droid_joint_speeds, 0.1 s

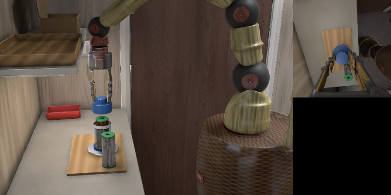R joints 31 12 27 88 0 53 -111, 524 -298 234, 0 0 -100, -98 18 0, 46. Torso joints 281. Base. Camera 674 1076 676, -23 -92 -31, -97 24 0

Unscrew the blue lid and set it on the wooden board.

[0.30, 0.28, 0.02, -0.22, -0.01, -0.11, 0.48, 0.72, 0.000, 0.000, 0.000, 0.00]
